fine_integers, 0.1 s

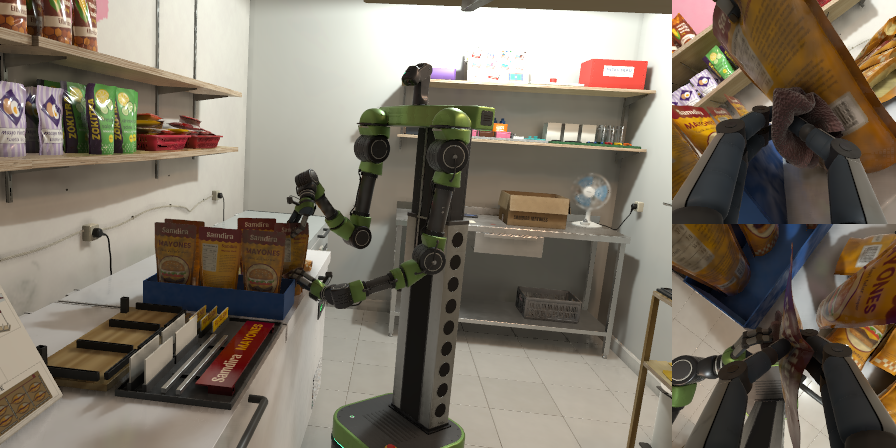R 469 -177 1082, 42 1 -91, 3 -100 0, 0, tips 0 -1 144, 12 11 150, -12 11 150. L 478 -135 930, 49 -81 33, -48 -56 -68, 0, tips 0 11 145, 12 -6 147, -12 -6 147. Base. Camera 1458 1575 1477, -55 -82 -17, -83 55 6
46894,-17689,108177,-30635,-475,-6808,0,0,-123,14389,1151,1061,14987,-1152,1094,15048,47790,-13494,93006,10497,-13613,24005,25,0,1109,14472,1152,-646,14720,-1152,-607,14707,0,0,0

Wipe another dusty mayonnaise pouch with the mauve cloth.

46813,-17676,108274,-30626,-473,-6815,0,0,1354,13609,1152,-1063,14017,-1151,-1195,13964,47692,-14257,99627,10592,-13597,24056,0,0,-1033,13385,1152,1318,13686,-1151,1288,13814,8,-7,0
